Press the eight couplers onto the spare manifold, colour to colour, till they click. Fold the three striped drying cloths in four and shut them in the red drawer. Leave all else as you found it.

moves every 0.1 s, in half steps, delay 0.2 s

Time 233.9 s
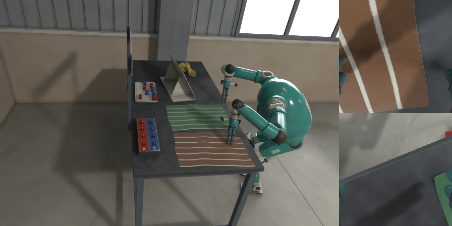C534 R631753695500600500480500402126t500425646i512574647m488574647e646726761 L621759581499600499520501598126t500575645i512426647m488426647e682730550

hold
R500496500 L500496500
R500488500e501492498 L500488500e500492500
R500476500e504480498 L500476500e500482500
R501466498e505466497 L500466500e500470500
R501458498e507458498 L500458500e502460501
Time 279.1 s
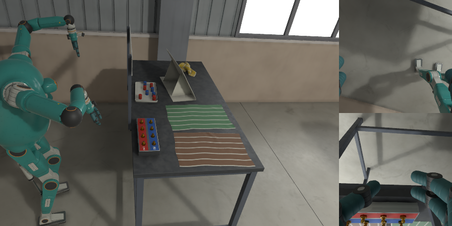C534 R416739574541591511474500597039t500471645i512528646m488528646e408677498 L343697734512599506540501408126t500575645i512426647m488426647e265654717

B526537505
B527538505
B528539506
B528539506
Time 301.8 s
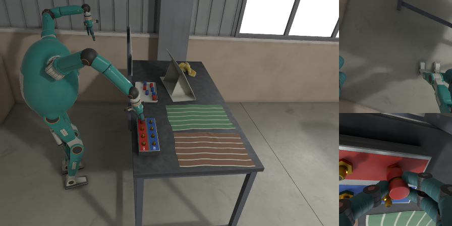C534 R478744589522594525460485591014t500485644i512516646m488517646e407641577 L349697819512599507546501411126t500575645i512426647m488426647e272653795

hold
hold
hold
R502498500
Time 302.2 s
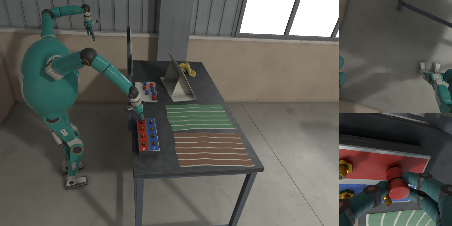C534 R478744589522594525461485591014t500485644i512516646m488517646e407641577 L349697819512599507546501411126t500575645i512426647m488426647e272653795

R502494500
R502490502
R502486502
R500484500502500498500
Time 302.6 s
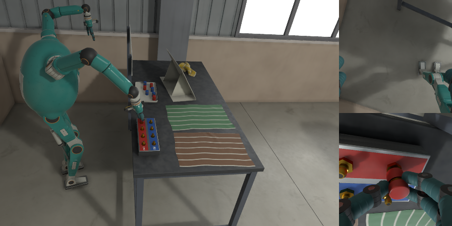C534 R478743589522594525461485591014t500485644i512516646m488517646e407640577 L349697819512599507546501411126t500575645i512426647m488426647e272653795

R500486500
R500492498503500497500
R498498498503500497500
R498500498
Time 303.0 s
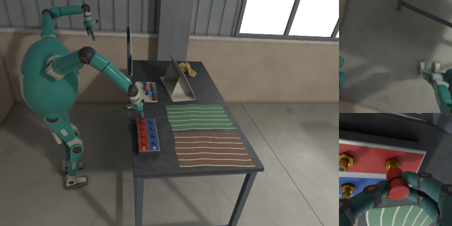C534 R478740589524593527460484590014t500485644i512516646m488517646e405639576 L349697819512599507546501411126t500575645i512426647m488426647e272653795

hold
hold
R500500500
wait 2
R500502500500500502500
R500502500499500504500
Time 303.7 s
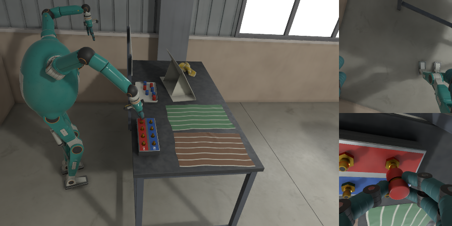C534 R477740589524593527460484590014t500485644i512516646m488517646e405639575 L349697819512599507546501411126t500575645i512426647m488426647e272653795

R500504500497500507500
R500506498497500507500
R500508500
R500508500
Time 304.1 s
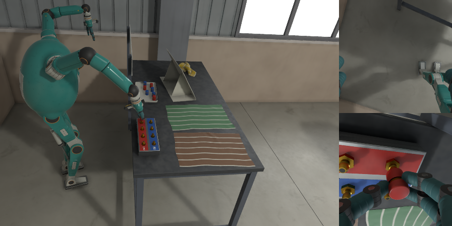C534 R477741589520594526461483590014t500485644i512516646m488517646e407640577 L349697819511599507546501411126t500575645i512426647m488426647e272653795

R500508500
R500510498
R500510500
R500508500
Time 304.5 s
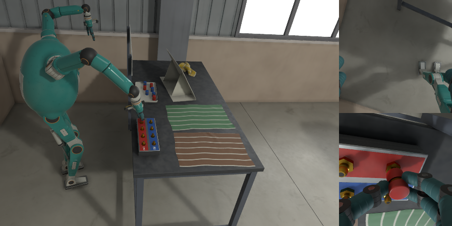C534 R477743588520594526461483590014t500485644i512516646m488517646e407641577 L349697819512599507546501411126t500575645i512426647m488426647e272653795

R500506500
R500504500
R500502500
hold
